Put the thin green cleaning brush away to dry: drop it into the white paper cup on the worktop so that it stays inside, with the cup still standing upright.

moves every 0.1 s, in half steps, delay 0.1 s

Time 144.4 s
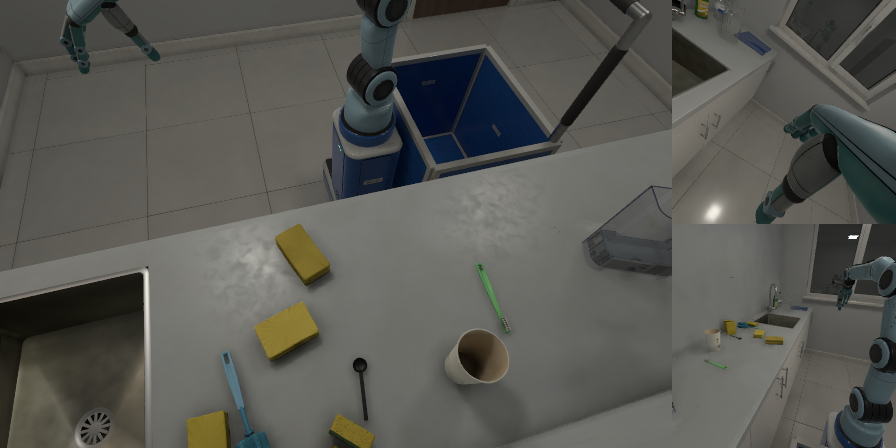C559 R392623421500600500403500474114t518487647i525624648m505625649r485625645l467623622e515572487

hold
Rm500498500
Ri497500500m500477498r500488501l500497501
Ri495500500m500448482r500451492l502474508
Ri494500499m502437454r502431465l507437495
Rm503457450r503444438l509430461
Ri498502499m502483467r503476446l506457446
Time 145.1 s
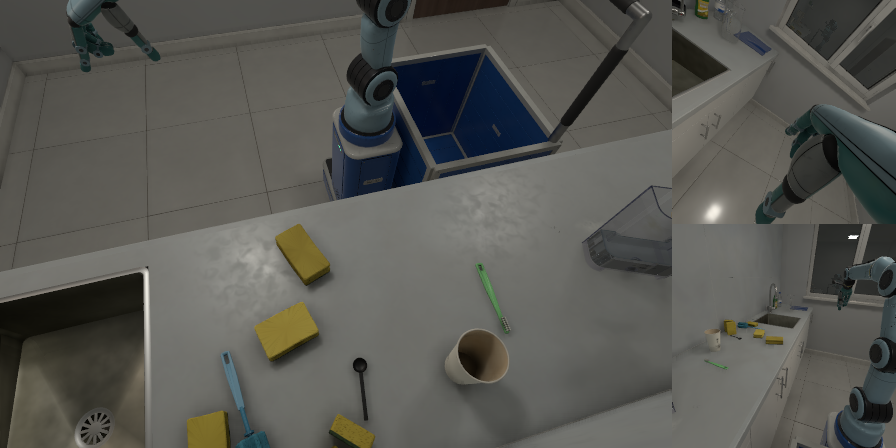C559 R392623421500600500403500474085t518487647i519621649m506560615r486560620l471571625e515572487

Rm501496487l501490460
Rm500499493r500500493l500501485
Ri499500500m500500494l500501493
R514502492t500503501i500496500
R536506480t500507501i500493500m500500499
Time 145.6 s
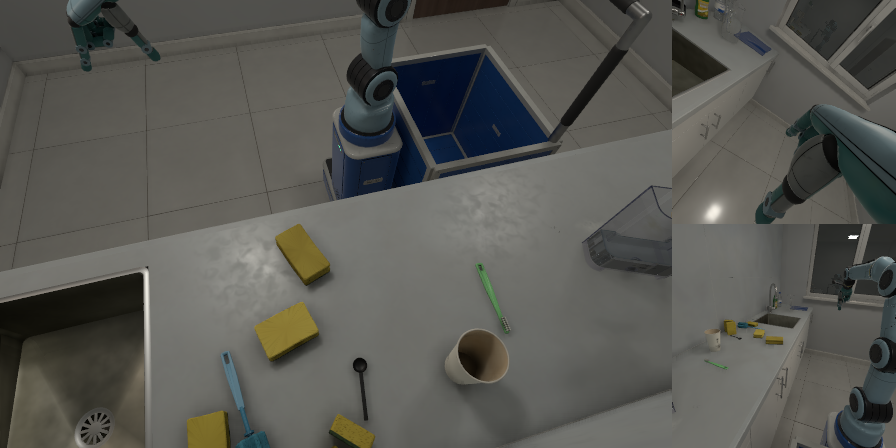C559 R392623421500600500403500474081t518487647i518620649m507552589r488548579l474546572e515572487

R568512463t500510501i500491500
R597518447t500510500i500491500
R616522436t500510500i500490500
R626524431500502500500t500510500i500490498
R629524430t500510500i500490492
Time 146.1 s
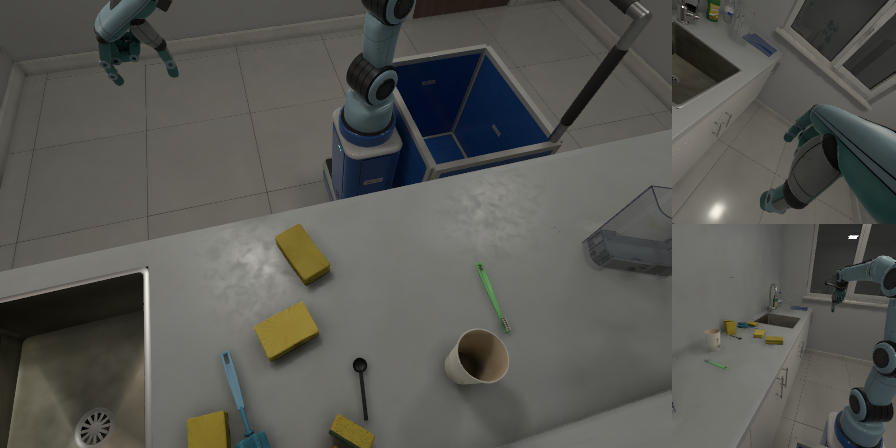C559 R406626414500600500403500474060t518501648i518606649m507552588r488548579l474546571e522572489

R631524431t500510495i500490486
R631526431t500510488i501491484
R630526428t500509484i501491489
R630526428t501507485i502491495
R630526428499500497500t501508492i501495499
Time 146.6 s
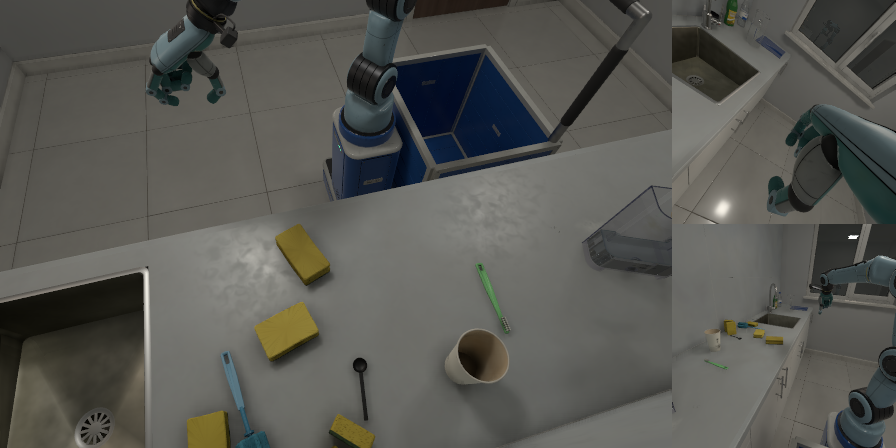C559 R435632398499600500403499475032t519520634i519587630m507552589r488548579l474546571e531572494

R630526428t501509497i500497500
R629526430499502497500t500504501r500500499
R629528430t500503500i501493497m500500498r500500498l501501499
R630528428t499495499i500498500m501500500r500500499l501500500
R630528428t500499499m500500501
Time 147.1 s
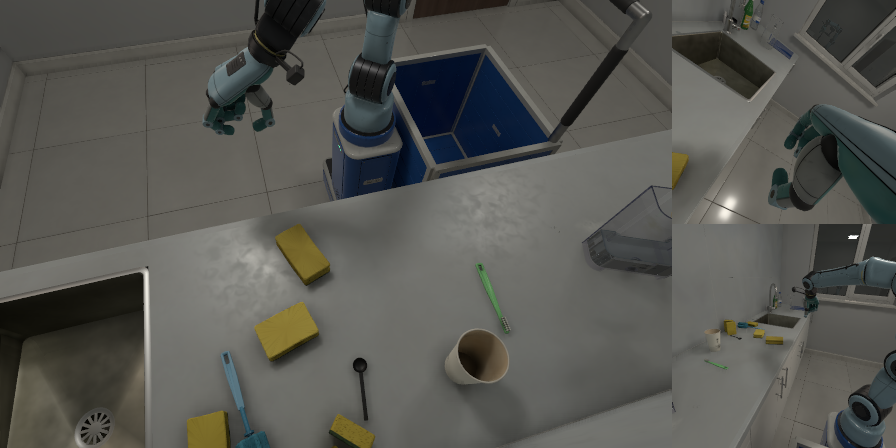C559 R458636385499600500403499476020t519528629i520581629m507552588r488548578l474546570e532572495

R630528428t501503499i500501501m500500501r500500501l500500501
R630528428
R630530428i500498499
R630530428t500508498i501491497m500500497r500500498l500501498
R630530428499502497500t500501500i500501500m499500500r500500499l501500500
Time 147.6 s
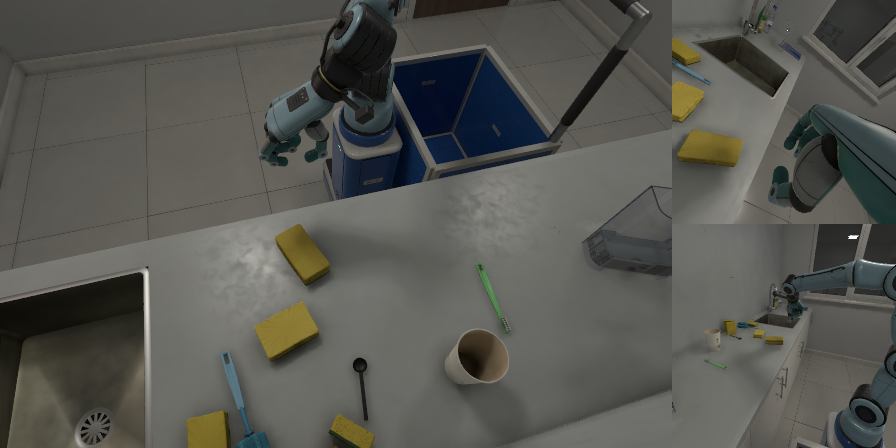C559 R487643369499600500403499476017t520530628i521579629m508552588r488548579l474546571e532573489

R630530428m500500501r500500501
R630532428t500498501i499505502r500500501
R628534427
R628536427501500498500
R628536427
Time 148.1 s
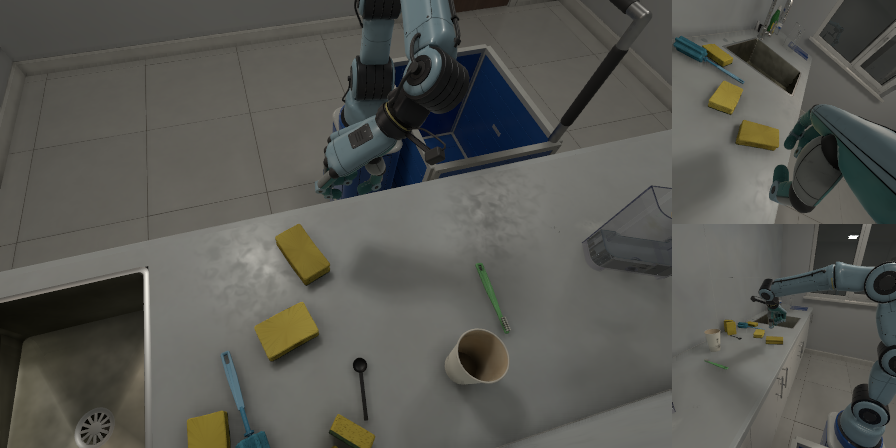C559 R513649355499600500403499477016t520532628i520580630m508552588r488548579l475546571e534575475

R630536428
R630536428
R629536430
R627538429499502497500
R626540431
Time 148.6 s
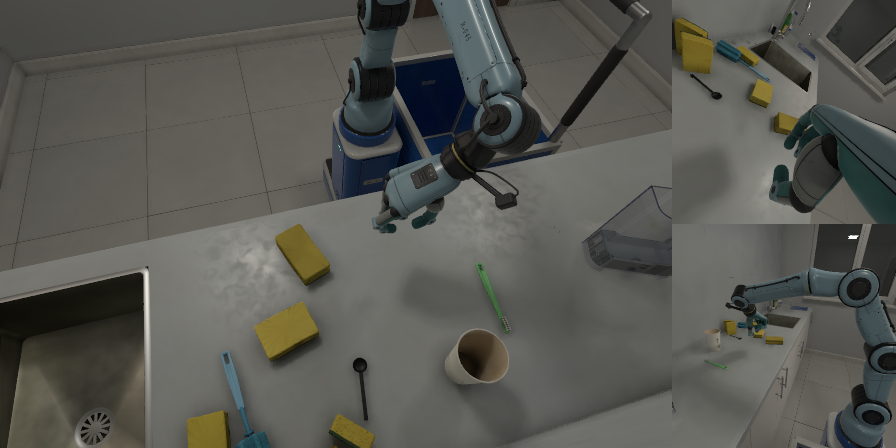C559 R537655342499600500403499477016t520532628i520580630m508552588r488548579l475546571e542580457

R626542431
R628544432
R626546431
R625550432500500500500
R623554433
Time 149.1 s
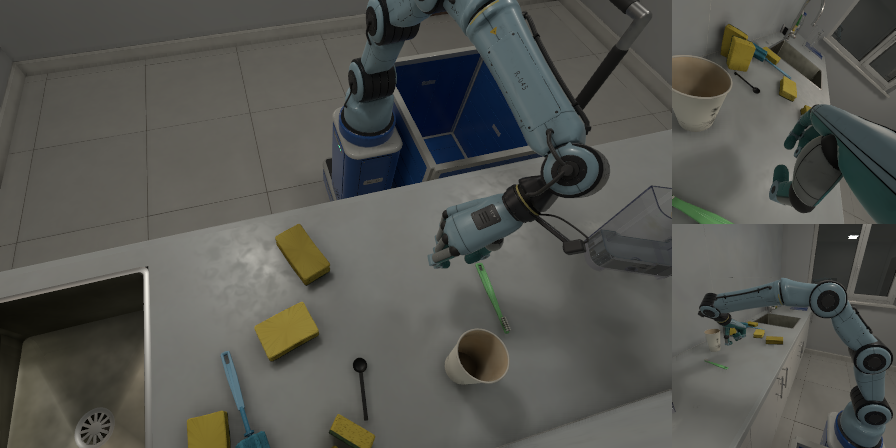C559 R563664327500600500402500478016t520532628i520580630m508552588r488548579l475546571e555589439

R621558435
R611562440
R596564449
R572560460
R548556476
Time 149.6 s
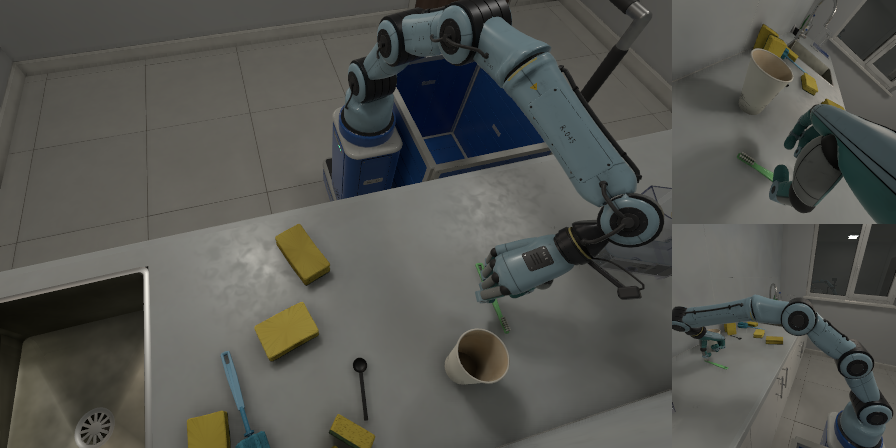C559 R588676314499600501402499479016t520532628i520580630m508552588r488548579l475546571e569605422

R527542487
hold
R504510498
hold
hold
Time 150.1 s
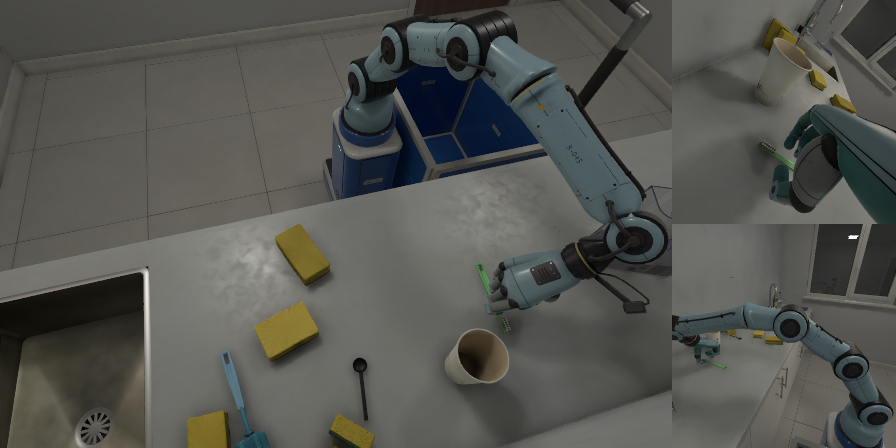C559 R593683311500600500402500478016t520532628i520580630m508552588r488548579l475546571e573610418

hold
hold
R496504500
R491506499
R488508500498502499500
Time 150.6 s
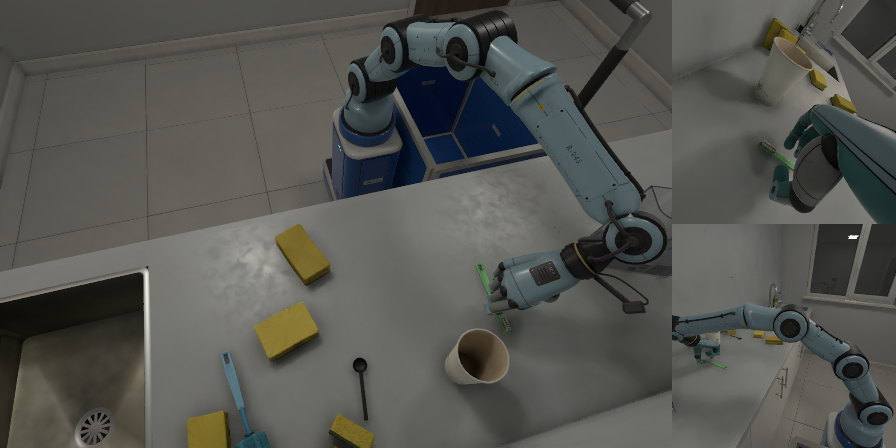C559 R592683311500600500402500478016t520532628i520580630m508552588r488548579l475546571e573610418

R488508500
R488508500
R488510500
R491510499
R496512500
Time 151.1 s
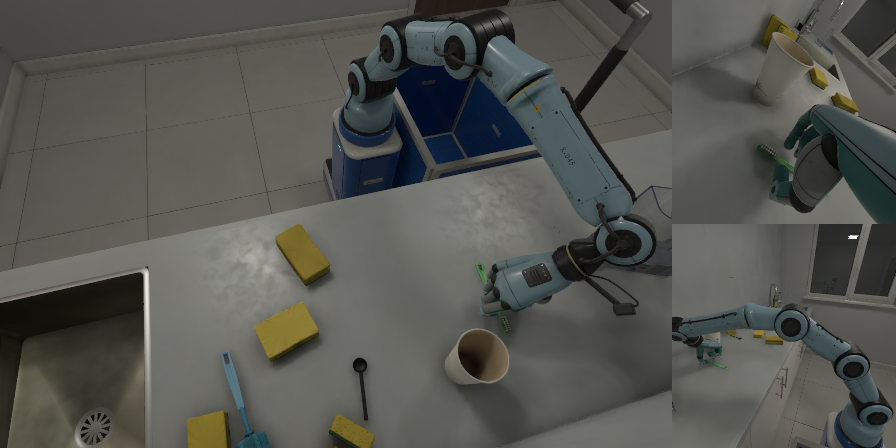C559 R590685311500600500402500479016t520532628i520580630m508552588r488548579l475546571e572610418

R498512499
R500514500
R500514500
R499516502
R501516503
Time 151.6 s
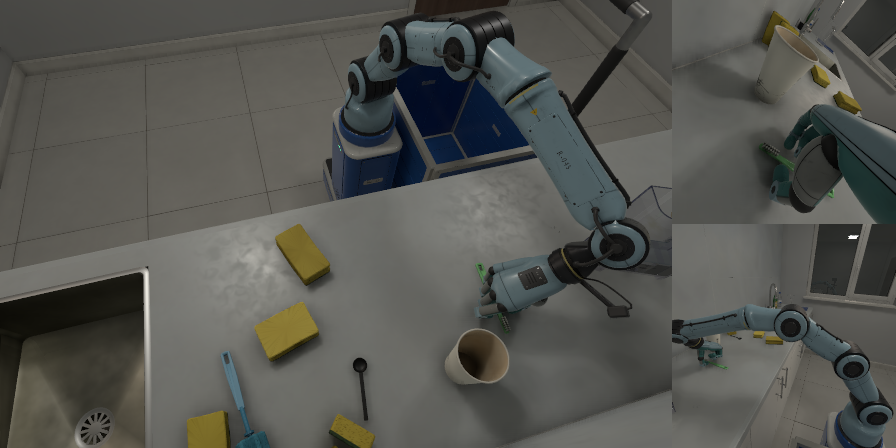C559 R590688311500600500402500479016t520532628i520580630m508552588r488548579l475546571e572610418

R501516503
R502514501
R500498500
hold
Ri500499501
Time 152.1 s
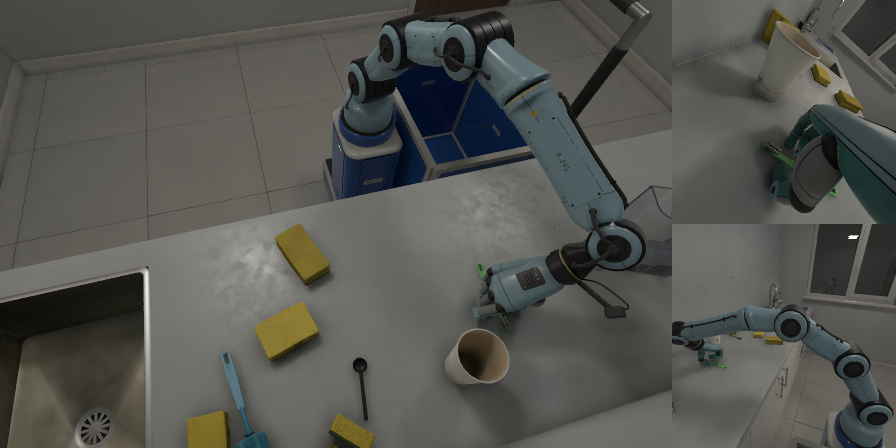C559 R589689311500600499402500479016t520532628i520580629m508552588r488548579l475546571e572611418

hold
hold
hold
Rt500503500i500496500
R502500501t501505500i501495500
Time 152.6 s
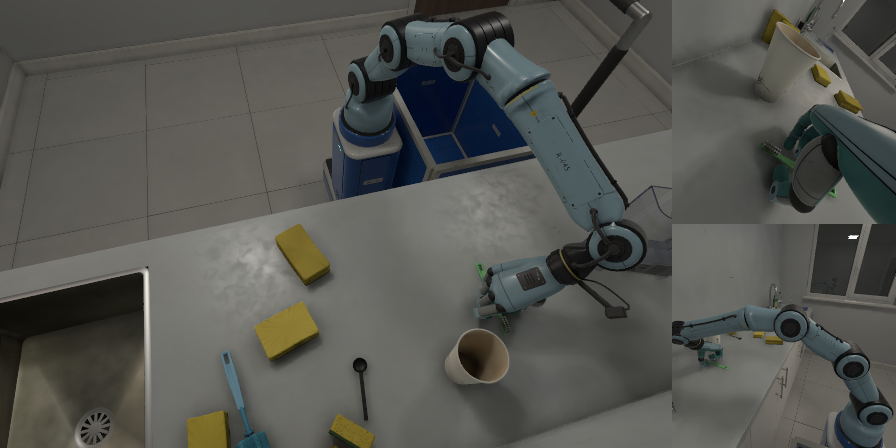C559 R589689311500600499402500479015t520532628i520579630m508552588r488548579l475546571e572611418

Ri501495500
Ri501495500
Ri501495500
Rt499501500i500495500
Rt499502500i500495500
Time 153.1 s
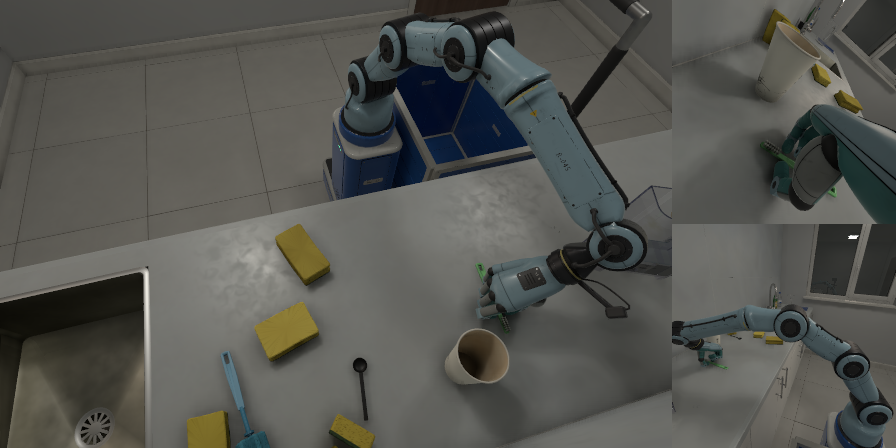C559 R590689311500600500402500479006t521537628i522571630m508552588r488548579l475546571e572611418

Rt500503500i500495500
Rt500504500i500495500
Rt500504500i501495500
Rt500501499i500498499
Rt501503498i501497497m500500498r500500498l500500498
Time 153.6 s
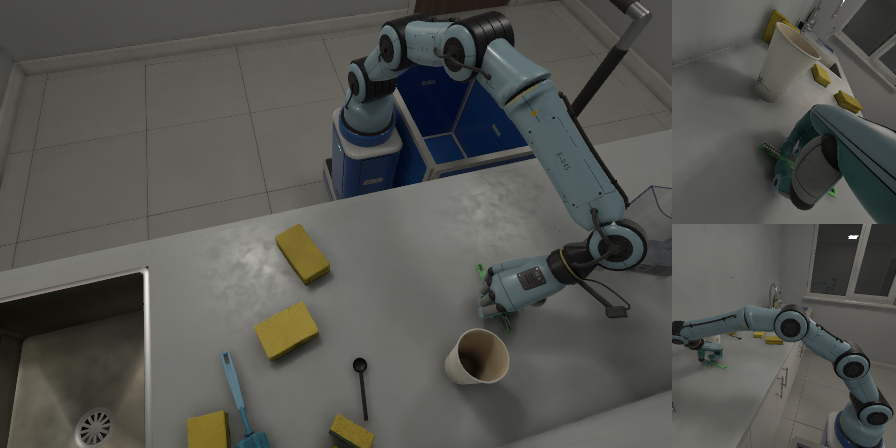C559 R590689311500600499402500479001t520540629i522566631m508552588r488548579l475546571e572611418

R500498500i501496497m500500496r500500496l500500497
R500488500t501505498i501495498
R500474500t501506498i501494498m500500496r500500496l501501497
R500456500t500507497i501494497m500500496r500500497l501501497
R500452500t500508497i501493496m500500496r500500497l501501497
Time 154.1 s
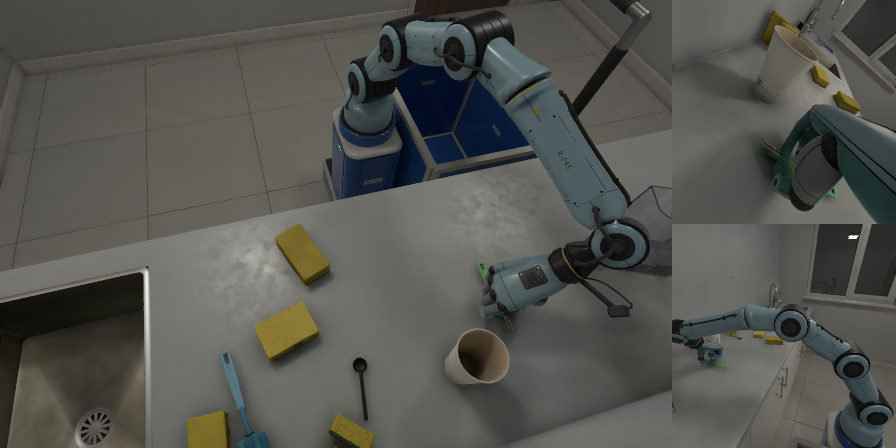C559 R590687311500600500402500479001t521540628i522565631m508552583r488548574l475547567e572610418

R500458500m500500496r500501497l500501497
R499474502
Rm500500496r500501497l500501497
hold
R500498500m500501498r500501497l500501498
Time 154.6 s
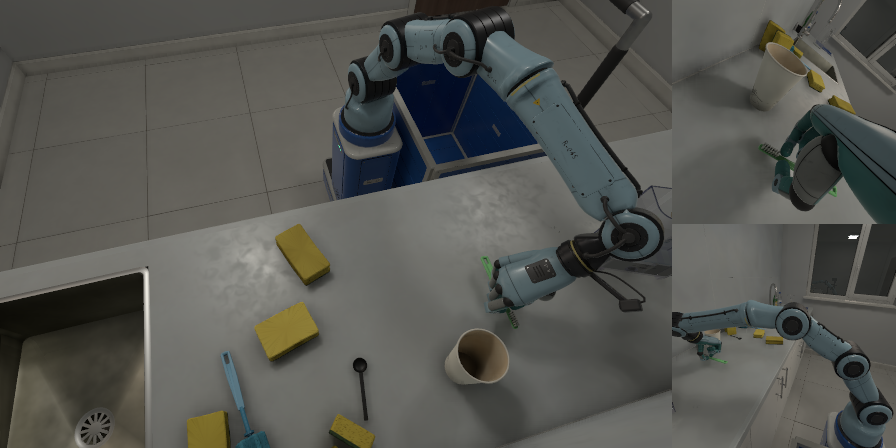C559 R590681311500600499402500479001t520540629i522565631m508552577r488549569l475549562e571609419

hold
Rm500502499r499502499
R500496500
R498480499498496496500
R497458498492490490500
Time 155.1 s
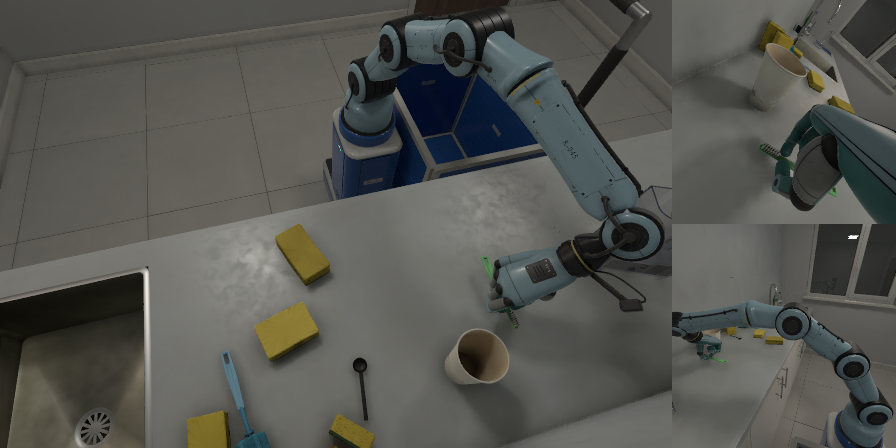C559 R590680311500600500402500479002t520540629i522565631m508554575r488550567l474549561e571609419

R492432495481480481500
R490416494472470473500
R485406490465464466500
R484404488461460464500
R482404484460458463500
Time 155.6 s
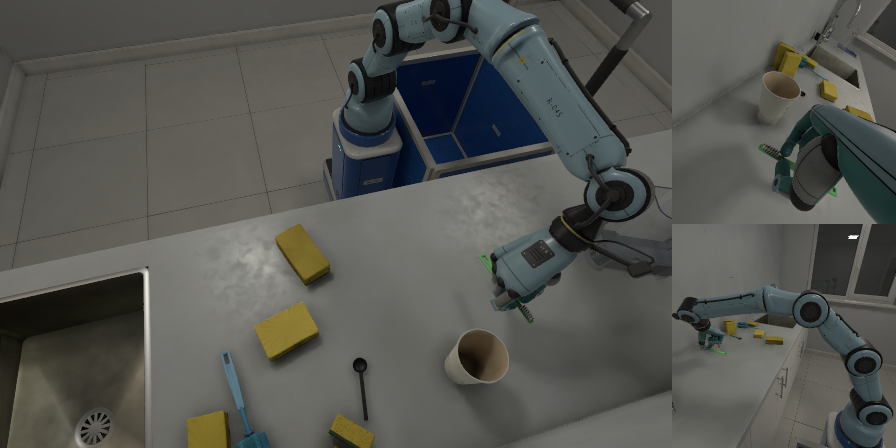C559 R589666309517598486408511462002t520540629i522565631m508554575r488551567l474549561e564598429

R479404480459458460500
R477406476459458460500
R476408471459458460500
R475410465458458462500
R472416459458460462500
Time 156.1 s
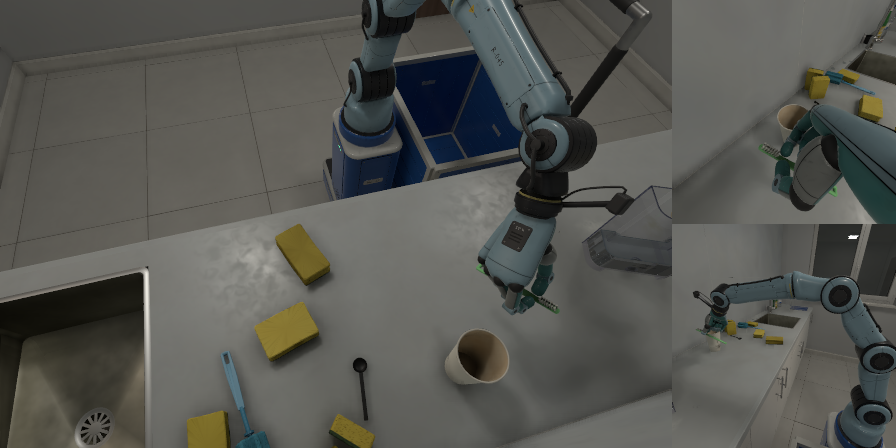C559 R587649304545585472426519436002t520540629i522565631m508554575r488551567l474549561e549585446

R470424458461464464500
R469434455465468466500
R469442455467470470500e465528485
R468448449467472470500e466550471
R469454445467470470500e467574458
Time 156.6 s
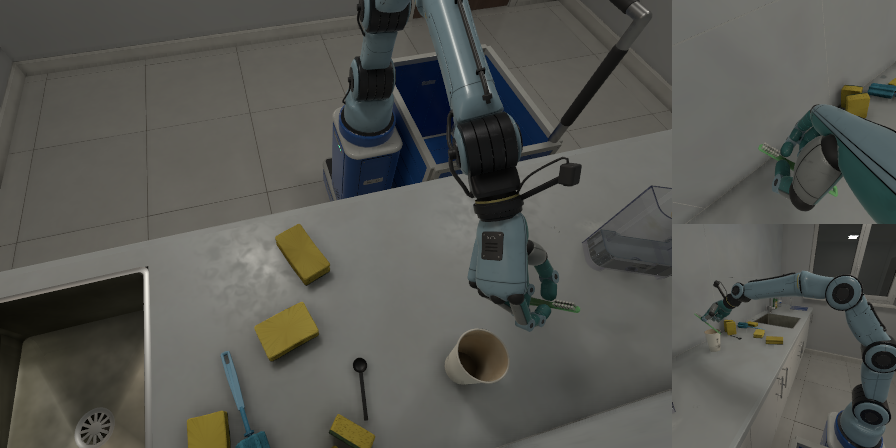C559 R583633295573561469451514414002t520540629i522565631m508554575r488551567l474549561e540584448

R467462439467470470500e467584444
R469472436469470471500e467590432
R471484441474476474500
R475496449479482480500
R481502462
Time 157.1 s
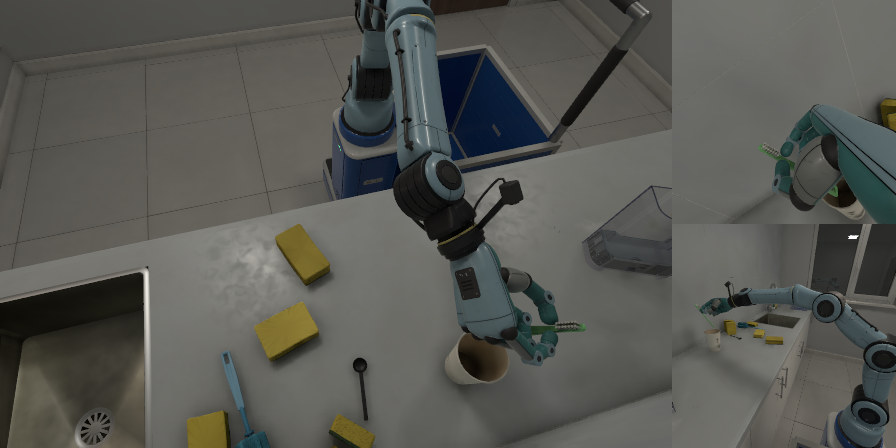C559 R578626283588541475471504404002t520540629i522565631m508554575r488551567l474549561e534599437

R491504478493494493500
hold
hold
hold
hold
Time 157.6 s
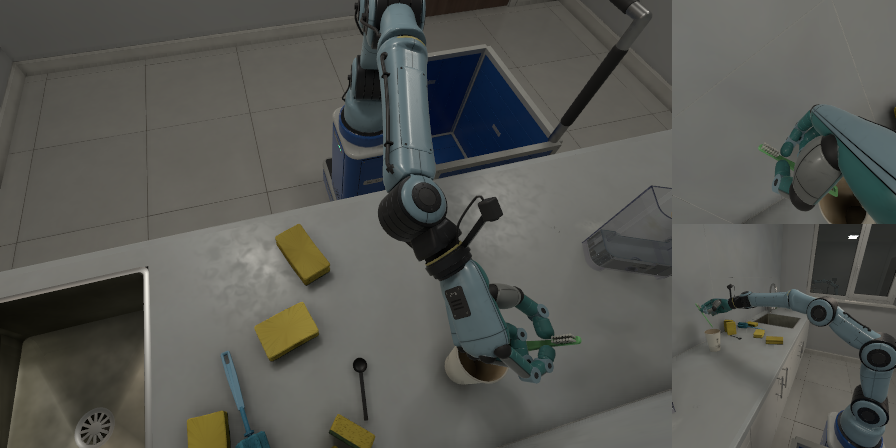C559 R576626279590536477475501403002t520540629i522565631m508554575r488551567l474549561e532605431

R499512502
R499530502
R496550502500502500500
R496564502
R494566501
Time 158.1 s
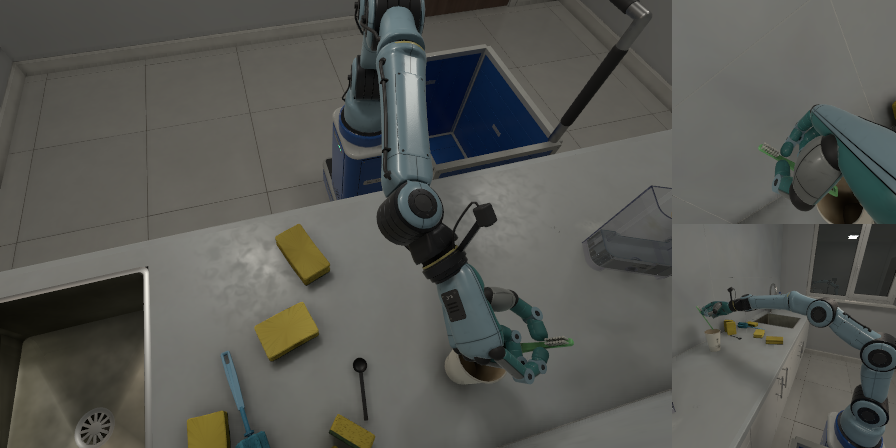C559 R576631280590536476474500403002t520540629i522565631m508554575r488551567l474549561e532606432

R494562501
R496548502
R496534502
R499522502
hold
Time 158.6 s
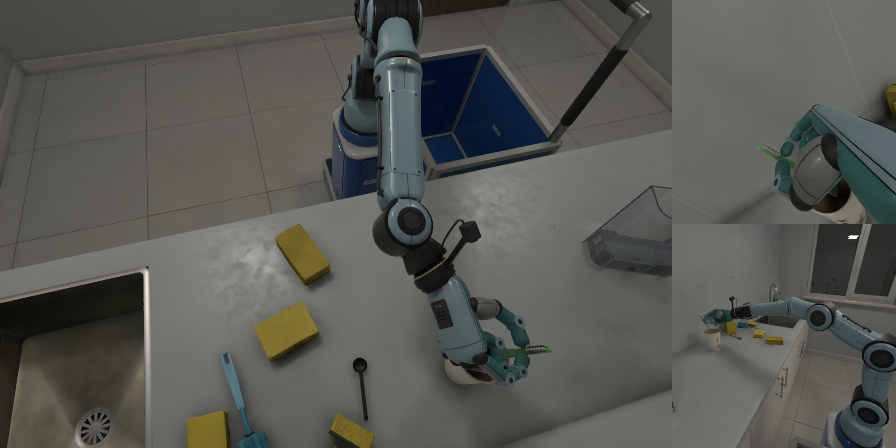C559 R575642280590536476474500404002t520540629i522565631m508554575r488551567l474549561e532610431

hold
hold
hold
Rt501504498i501496498
Rt501500500i500499500
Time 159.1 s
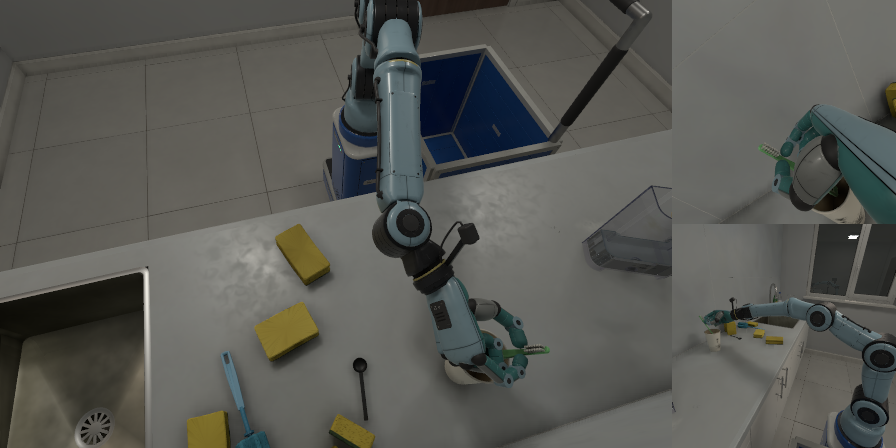C559 R575643280590536476474500403002t520540629i522565631m508554575r488551567l474549561e532611431

Rt500499500i500501500
hold
Rt500498500i500502500m500500501r500500501l500500501
Rt500496500i499507500m500499506r500499502l500499502
Ri499508499m500498509r500498508l501498506
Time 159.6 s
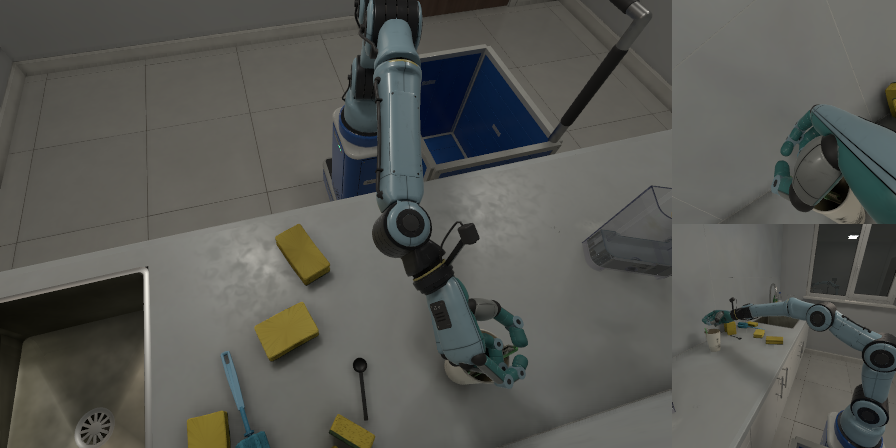C559 R575643280590536476474500403004t521538629i522567631m508554576r488550568l474549562e532611431

Rt500499499m500498509l501499504
Rt500501499m499499506r500499503l501497504
Rt500502500r500500502l501498503
R499488502t500497500i500504500m500500502r500500502l501499503
R495470504t500493500i499507500m500500502r500500502
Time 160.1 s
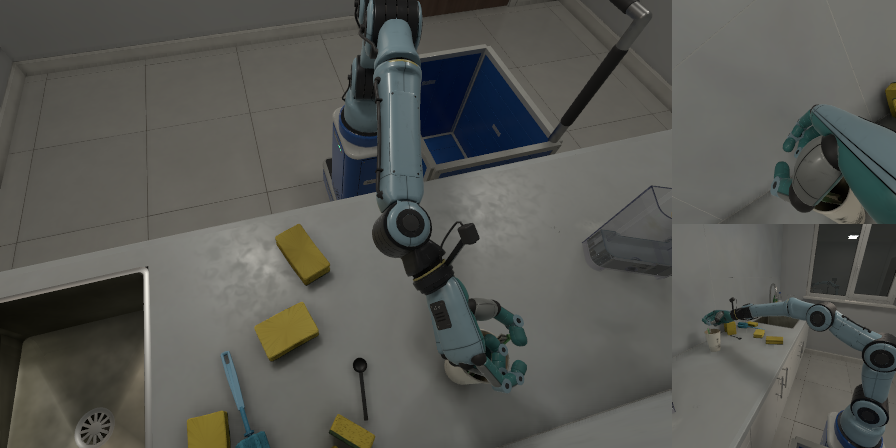C559 R575643280590536476474501403008t521537628i521575630m507551586r488548575l475546568e532611431

R486444515500498500500t499490500i498509500r500500502l500500502
R472420530t499489500i499510500r500500502l500501502
R453410548t497490506i498510505
R438416565t497491510i498507508
R432430571t497494508i499506508
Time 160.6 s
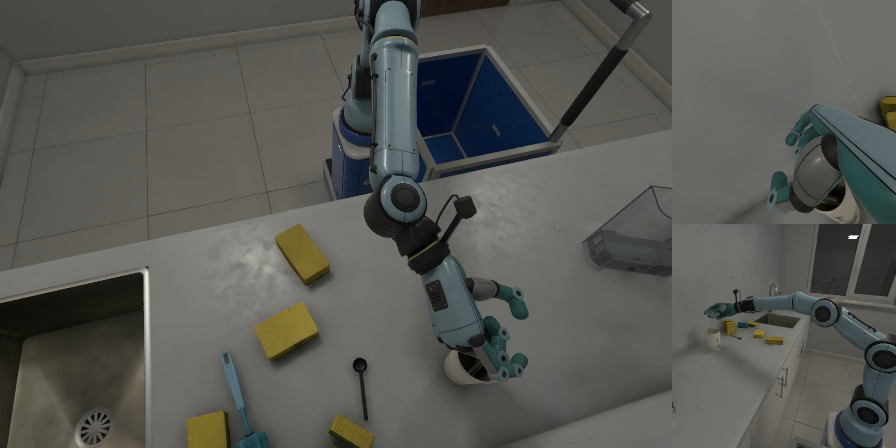C559 R570630285590536476474501403031t518522632i519590633m507551588r488548579l475547571e530605435

R436452568t500497504
R451470552t500499501
R471484531
Rt501500500
R497498505
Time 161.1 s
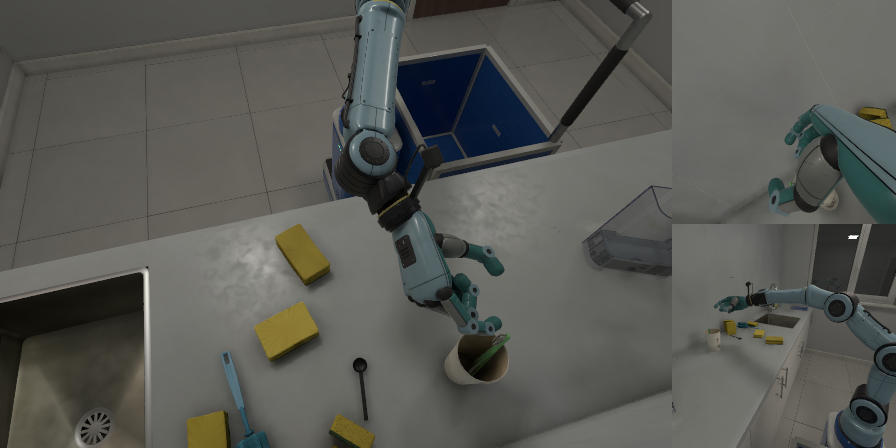C559 R559622296590536476474500403038t517517638i518595639m507551588r488548579l475547571e527599447

hold
hold
hold
hold
hold
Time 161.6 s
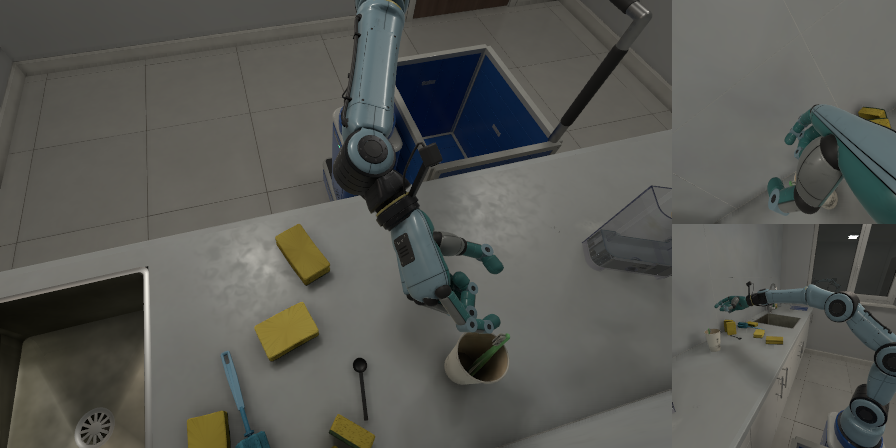C559 R559622296590536477475501403038t518517638i518595639m507551588r488548579l475547571e527598447

hold
hold
hold
hold
hold
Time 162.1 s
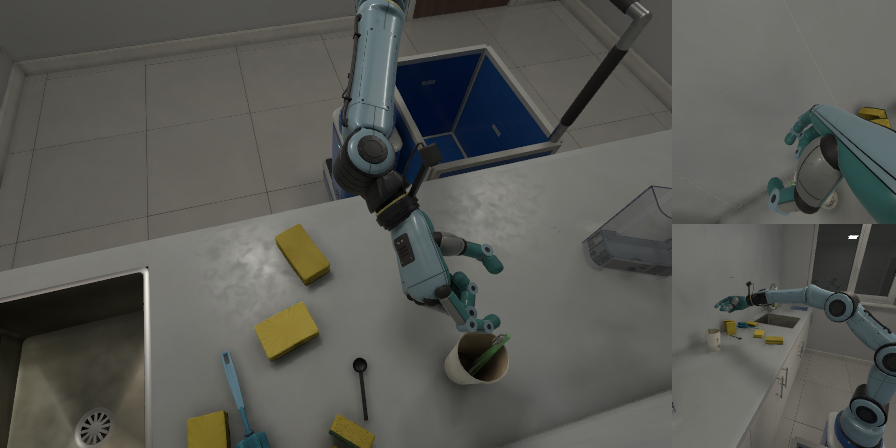C559 R559622296590536477475501403038t518517638i518595639m507551588r488548579l475547571e527598447

hold
hold
hold
hold
hold
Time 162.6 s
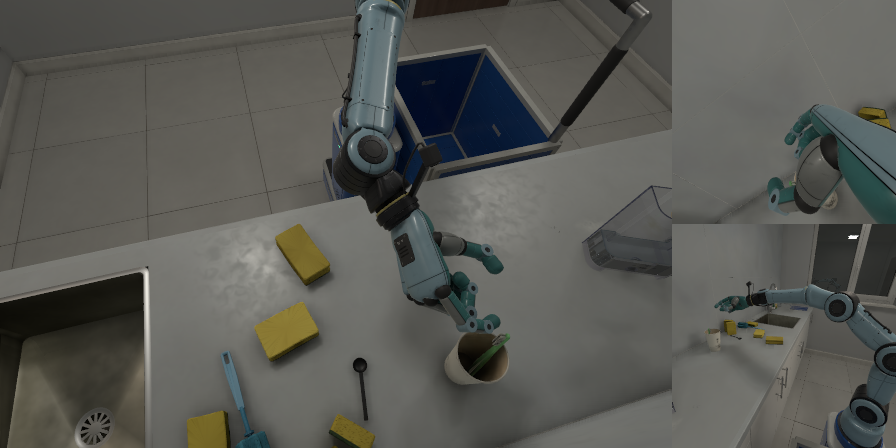C559 R559622296590536477475501403038t518517638i518595639m507551588r488548579l475547571e527598447

done
